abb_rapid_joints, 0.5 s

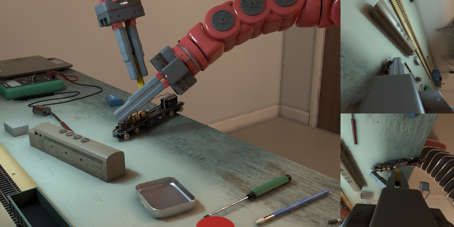R joints 55 34 -29 -10 27 -22 73, 583 -244 953, -11 27 -96, -99 -10 9, 10. L joints -30 9 -9 15 -46 -13 110, 654 -186 899, 79 -22 -57, 43 -45 78, 0. Torso joints 830. Camera 991 447 1140, -54 -78 -32, -82 58 -3
T_ROB_R: MoveAbsJ [55.4,33.5,-28.7,-9.8,26.9,-21.9,72.7], vmax, fine, tool0;
T_ROB_R: g_MoveTo 9.9;
T_ROB_L: MoveAbsJ [-29.9,8.9,-8.7,14.9,-46.5,-12.8,110.4], vmax, fine, tool0;
T_ROB_L: g_MoveTo 0.0;
Set_torso [829.9];

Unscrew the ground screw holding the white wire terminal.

T_ROB_R: MoveAbsJ [55.0,33.4,-28.5,-9.8,26.6,-21.8,72.8], vmax, fine, tool0;
T_ROB_R: g_MoveTo 0.5;
T_ROB_L: MoveAbsJ [-29.8,9.0,-8.7,14.8,-46.3,-12.8,110.3], vmax, fine, tool0;
